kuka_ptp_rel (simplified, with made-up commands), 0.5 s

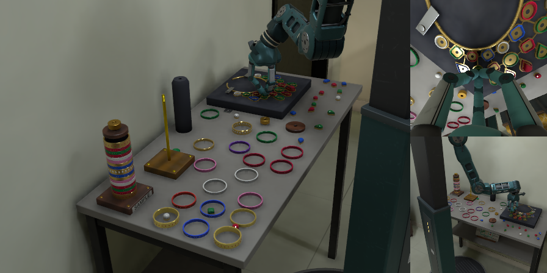R joints 29 14 80 38 -82 106, 462 -137 59, 0 0 -100, -73 -69 0, 1, tips 0 -8 152, 8 5 152, -8 5 153. Torso joints 777. Base. Camera -602 914 739, 69 -53 -49, -62 -78 -5

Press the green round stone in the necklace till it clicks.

PTP_REL {A1 0.12, A2 0.24, A3 -4.47, A4 0.43, A5 3.08, A6 -2.64}
GRIP(0.5)
SET_thumb({thumb_x 0.0, thumb_y 3.8, thumb_z -2.7})
SET_index({index_x -5.4, index_y -3.4, index_z -3.4})
SET_middle({middle_x 5.5, middle_y -3.9, middle_z -4.1})
